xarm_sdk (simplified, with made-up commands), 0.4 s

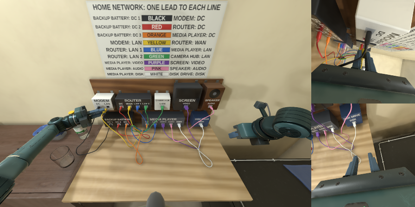R 422 -342 217, 50 0 -86, 0 -100 0, 30. L 606 303 201, 50 -87 1, 0 1 100, 12. Base. Head 0 34. Camera 118 0 589, 83 0 -56, 0 -100 0
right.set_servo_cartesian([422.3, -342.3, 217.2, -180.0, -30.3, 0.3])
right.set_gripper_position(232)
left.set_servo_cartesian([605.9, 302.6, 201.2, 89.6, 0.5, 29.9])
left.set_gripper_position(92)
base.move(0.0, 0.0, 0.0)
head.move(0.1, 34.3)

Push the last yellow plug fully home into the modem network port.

right.set_servo_cartesian([422.4, -342.4, 217.1, -180.0, -30.3, 0.2])
left.set_servo_cartesian([615.3, 301.1, 198.4, 89.4, 0.1, 28.7])
left.set_gripper_position(0)
